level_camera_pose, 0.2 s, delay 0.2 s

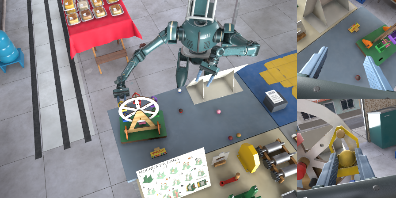R -306 1366 1016, 10 1 -99, -99 0 -10, 32. L 231 1207 1033, -46 68 -58, -78 0 62, 68. Base. Camera 1631, -7 79 61, 100 9 0
R423841504510501401401500490032 L558802508454568442422500562068 B500500500

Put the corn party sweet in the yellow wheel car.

R423842504510501401401500490042
